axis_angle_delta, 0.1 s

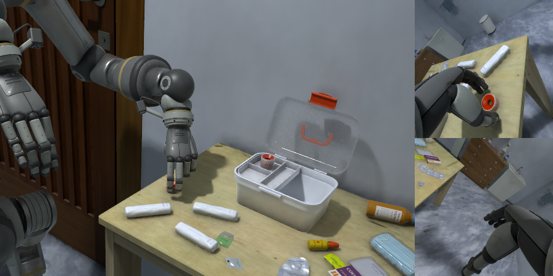R 599 2 235, 0 0 -100, 100 0 0, 81, tips 13 -10 103, 18 89 104, 3 90 105, -11 90 102, -24 88 86. L 529 337 24, 0 0 -100, -81 58 0, 44, tips 13 -11 105, 20 -68 105, 5 -68 105, -9 -34 55, -18 -33 50. Camera 1186 -281 585, -60 66 -45, 71 70 8

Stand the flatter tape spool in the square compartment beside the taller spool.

left position: 0.0 0.0 -0.7; rotation: 0.49 -0.85 0.20 0.1; gripper: 3.5; thumb: 0.0 -0.4 0.0; index: 0.0 0.5 0.0; middle: 0.0 0.5 0.0; ring: 0.0 0.0 0.0; little: 0.0 0.0 -0.1
